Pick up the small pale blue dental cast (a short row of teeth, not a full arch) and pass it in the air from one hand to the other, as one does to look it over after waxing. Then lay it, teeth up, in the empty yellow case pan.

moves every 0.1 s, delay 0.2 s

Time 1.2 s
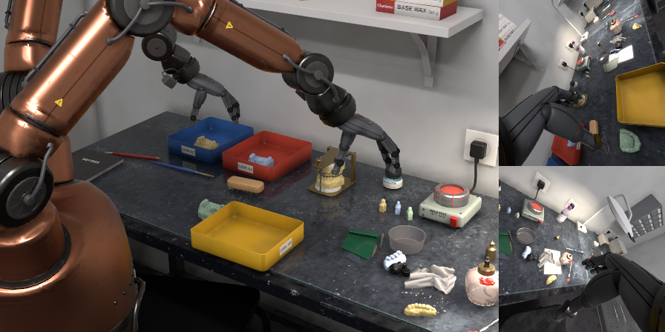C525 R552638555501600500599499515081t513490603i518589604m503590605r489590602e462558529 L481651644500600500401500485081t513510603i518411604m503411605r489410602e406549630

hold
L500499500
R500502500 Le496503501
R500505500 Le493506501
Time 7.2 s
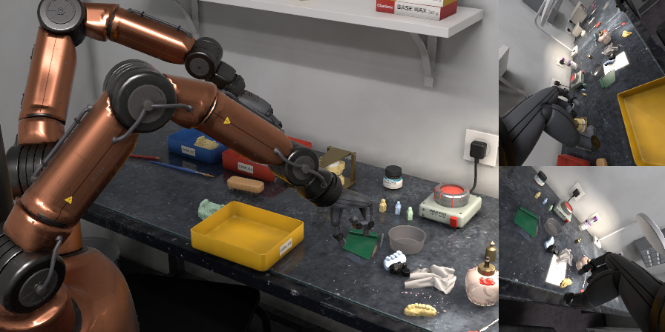C525 R549674557518598495587487548025t513513605i513565606m506537562r492533555e461591520 L508659632503600509400503505026t513487592i513434592m506464562r491466555e408592638

R494497503497483493500 L546515478505510498500i500501500
R495497502496483492500m500500501 L546516478505510498500
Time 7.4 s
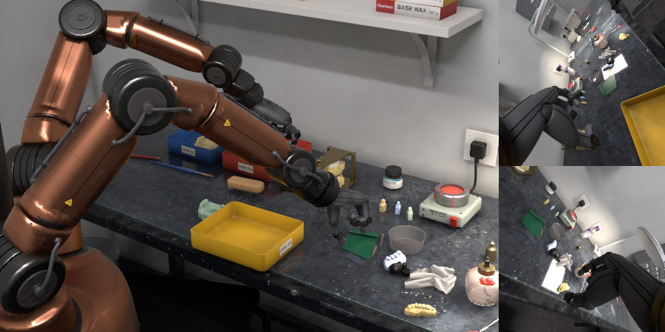C525 R549673557522597494581485556024t513514604i513564606m506537562r492533556e461590516 L515661629504599511401503511024t513486591i513434592m506464562r491466555e418597640

R495496503496483492500 L545516478505510498500
R495497503496483493500 L545518479506510498500
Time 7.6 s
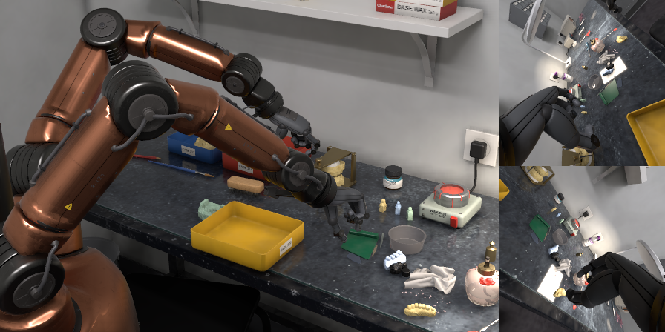C525 R548672558530595495570482569019t513517604i513561605m505537562r492534555e463590510 L528665623506599515402503520025t513486591i513434591m506464562r491466556e428603641

R495497502496483493500 L544519479506510498500e543533489
R494497502497483493500 L544521479505510499500
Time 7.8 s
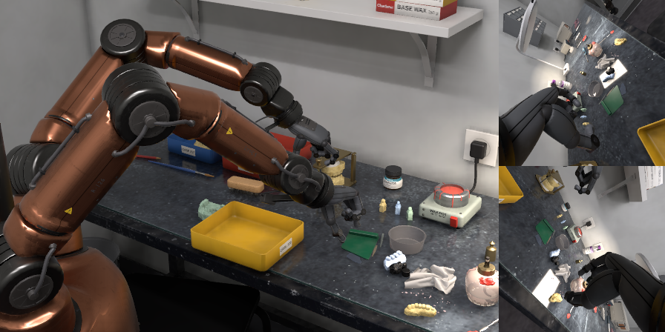C525 R547672558535594496562480576022t513515604i512564606m505536562r492534555e464590506 L536668619508598518404503526024t513486591i513435591m506464562r491466556e439609640

R494497502497483493500 L542523480505510499500
R495496502496483492500 L542525480505511498500
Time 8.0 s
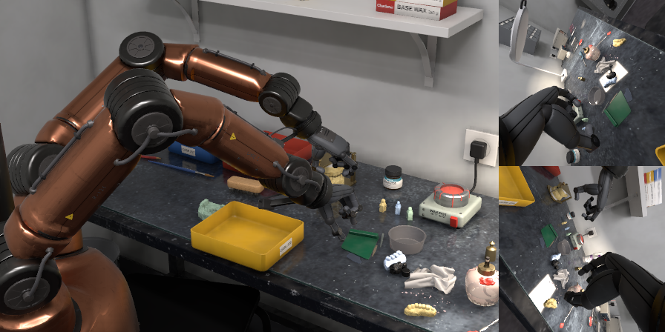C525 R546671559540592497551480584023t513515604i512564606m505536562r492534555e465591500 L545672614510597521406503533024t513486591i513435591m506464562r491466556e448616637

R495496502496482492500 L541527481505511498500
R495497503497482493500 L538531483504509498500
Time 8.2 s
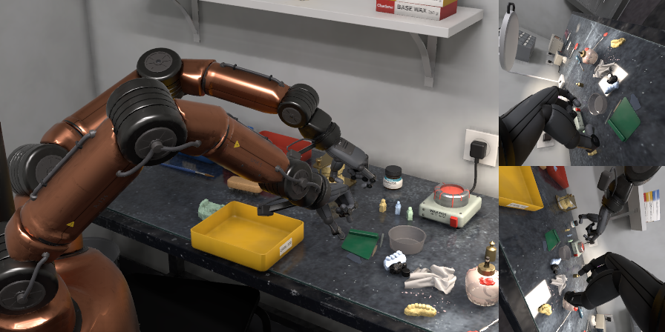C525 R545670560546589501536480591023t513515604i512564606m505536562r492534555e467593494 L557678609513596524409501542024t513486591i513435591m506464562r491466556e457623633

R495497502497483493500 L535535484503506499500
R495496503497483492500 L530538486502504499500
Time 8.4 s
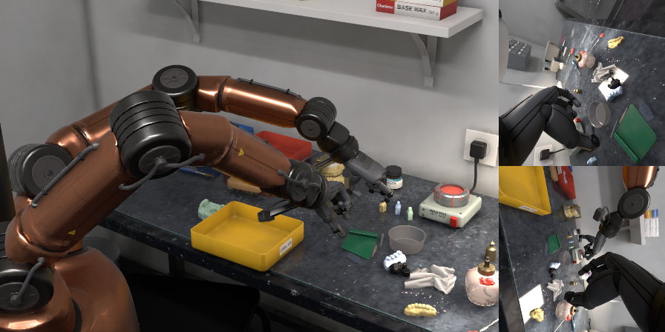C525 R544669561552586505522482596023t513515604i512564606m505536562r492534555e469596487 L566684605516595527413500550024t513486591i513435591m506464562r491466556e465631627

R495496503497484493500 L521537491
R496497502497486494500 L513533495
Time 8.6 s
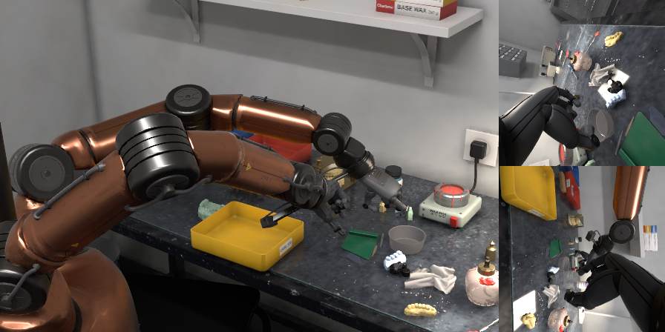C525 R544669561554584508512483598023t513515604i512564606m505536562r492534555e472601480 L572690602517594528415500553024t513486591i513435591m506464562r491466556e471640619

R496497502498489495500 L507524497
R497498501499493497500 L503515499
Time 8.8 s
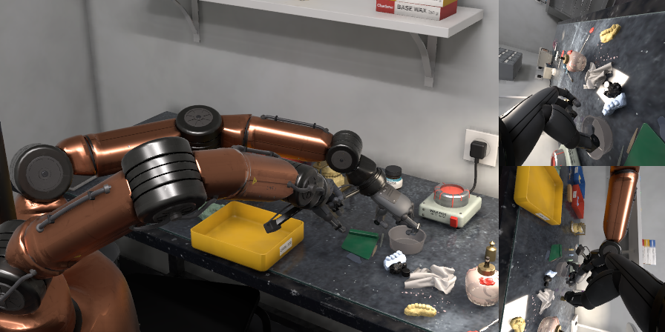C525 R543668562559580514496486599023t513515604i512564606m505536562r492534555e475606474 L579700599518594528417499556024t513486591i513435591m506464562r491466556e475648611

L500506500
R499499500500499500500
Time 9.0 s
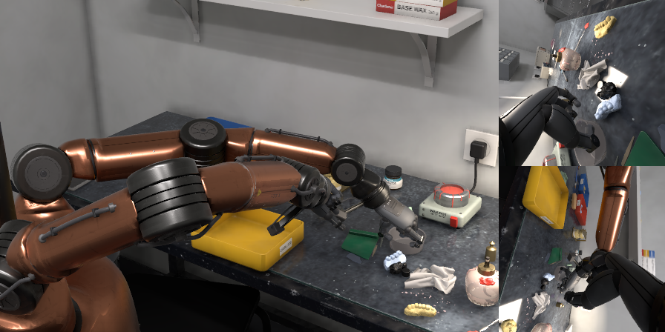C525 R542667562560578517487488598023t513515604i512564606m505536562r492534555e476611470 L580706598518594528417500555024t513486591i513435591m506464562r491466556e477652607

R500499501
R500500500
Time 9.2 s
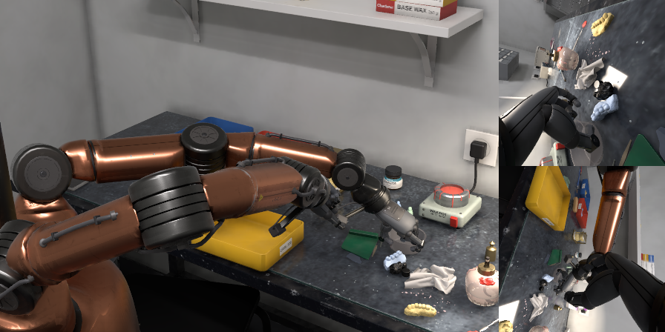C525 R542667562561577518485489598023t513515604i512564606m505536562r492534555e477612469 L580708598519594528417500555024t513486591i513435591m506464562r491466556e477653607

L500500500
L499502499
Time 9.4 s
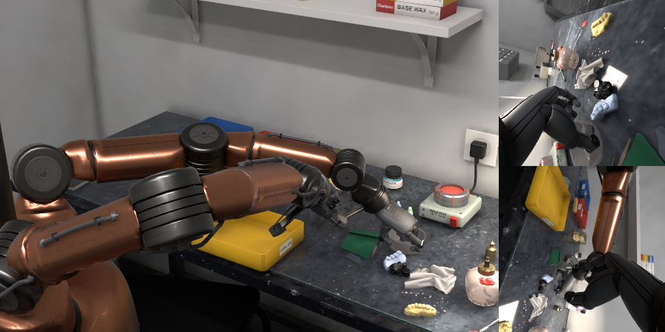C525 R542667562561577519484489598023t513515604i512564606m505536562r492534555e477613469 L580708598519594528417500555024t513486591i513435591m506464562r491466556e477653607

L498504497
L498504498
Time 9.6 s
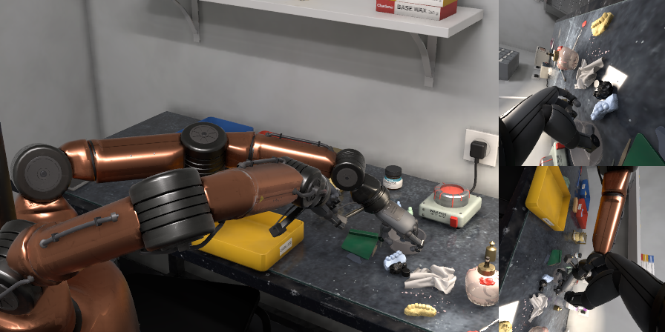C525 R542667562560577519484489598023t513515604i512564606m505536562r492534555e477613469 L580708598519594528417500555024t513486591i513435591m506464562r491466556e477653607

L499504499
L500505500
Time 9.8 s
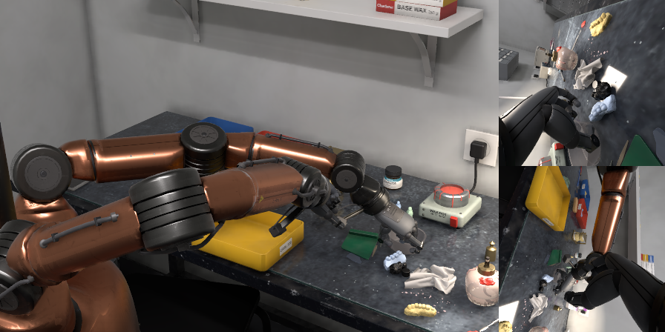C525 R542667562560577519484489598023t513515604i512564606m505536562r492534555e477613469 L580709598519594528417500555024t513486591i513435591m506464562r491466556e477653607

L500506500
L500505499
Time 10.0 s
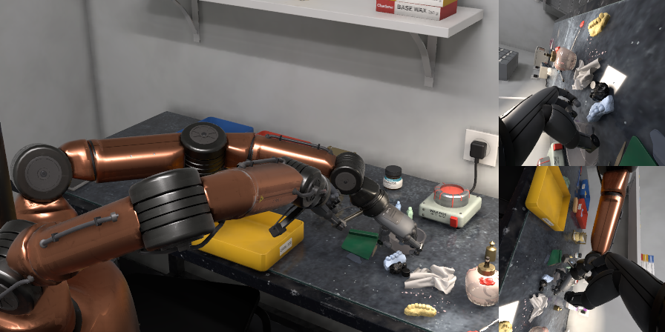C525 R542667562560577519484489598023t513515604i512564606m505536562r492534555e477613469 L580710597519594529417500555024t513486591i513435591m506464562r491466556e477654608

L499505500
L499505500
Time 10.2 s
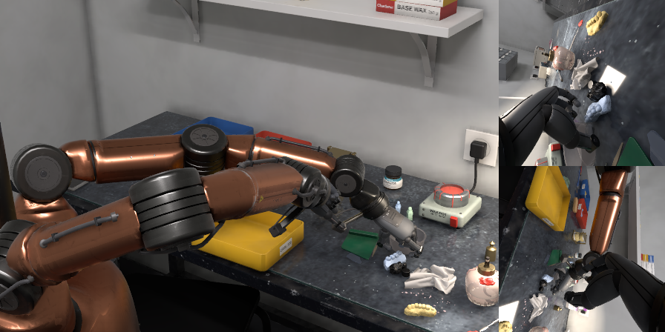C525 R542667562560577519484489598023t513515604i512564606m505536562r492534555e477613469 L580712597519594528417500555024t513486591i513435591m506464562r491466556e477655607

L500505500
L500505500
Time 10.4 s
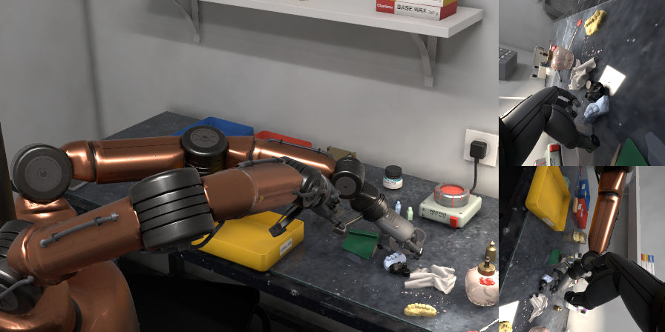C525 R542667562560577519484489598023t513515604i512564606m505536562r492534555e477613469 L580713597519594528417500555024t513486591i513435591m506464562r491466556e477655607

L500505500
L500505500
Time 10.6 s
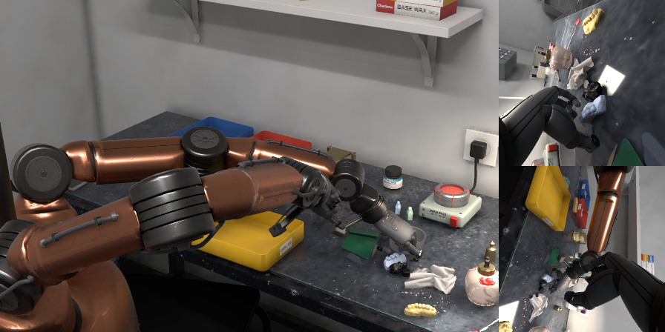C525 R542667562560577519484489598023t513515604i512564606m505536562r492534555e477613469 L580714597519594528417500555024t513486591i513435591m506464562r491466556e477656607

L500505500
L499499500
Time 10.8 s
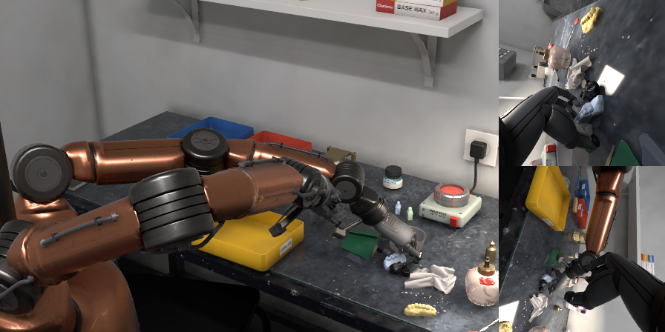C525 R542667562560577519484489598023t513515604i512564606m505536562r492534555e477613469 L580715597519594528417500555024t513486591i513435591m506464562r491466556e477657607

Lm499499501
hold
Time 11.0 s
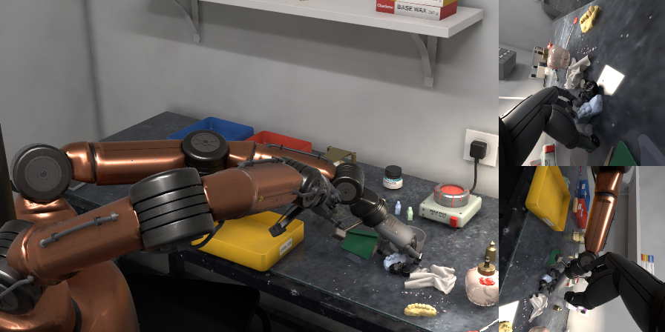C525 R542667562560577519484489598023t513515604i512564606m505536562r492534555e477613469 L580716597519594528417500555024t513486591i513435591m506464561r491466556e477657606

hold
hold
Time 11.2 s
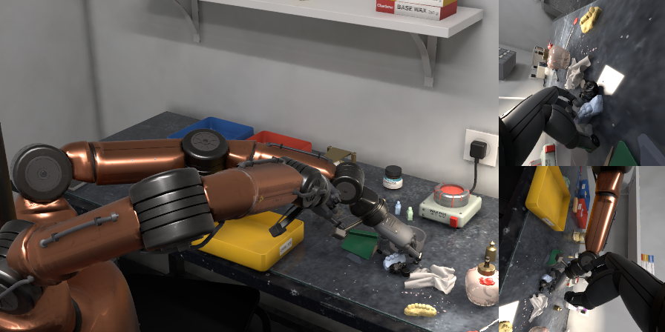C525 R542667562560577519484489598023t513515604i512564606m505536562r492534555e477613469 L580715597519594528417500555024t513486591i513435591m506464562r491466556e477657607

hold
Lt501496500i501505500
hold
Lt501496500i501505500
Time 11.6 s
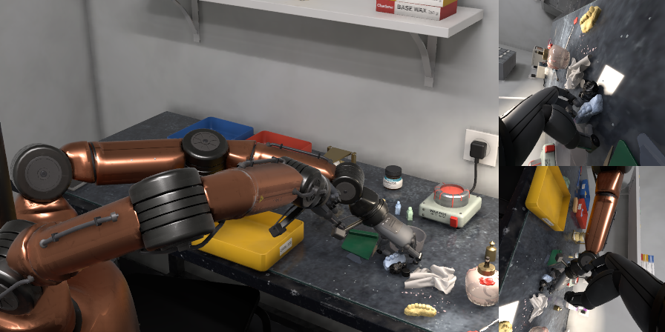C525 R542667562560577519484489598023t513515604i512564606m505536562r492534555e477613469 L580715597519594528417500555025t513486591i513435591m505463562r491466556e477657607

Li500505500
Li500505500
